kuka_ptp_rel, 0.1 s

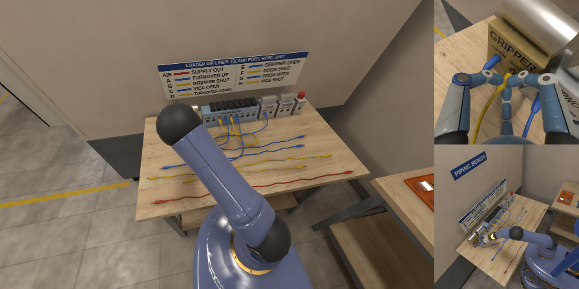R joints -41 47 -30 108 -34 -33 145, 666 224 61, 72 36 -59, 33 -93 -16, 10, tips 0 -14 132, 9 5 130, -12 7 132. Torso joints 542. Base. Head -12 52. Camera 13 136 710, 60 -13 -79, -21 -98 0

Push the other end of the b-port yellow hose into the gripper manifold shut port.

PTP_REL {A1 -3.05, A2 1.57, A3 -2.39, A4 0.98, A5 6.65, A6 -1.89, A7 -3.13}
GRIP(0.0)
SET_thumb({thumb_x 0.0, thumb_y 1.5, thumb_z -1.0})
SET_index({index_x -2.5, index_y -1.5, index_z -1.5})
SET_middle({middle_x 2.0, middle_y -1.0, middle_z -2.0})
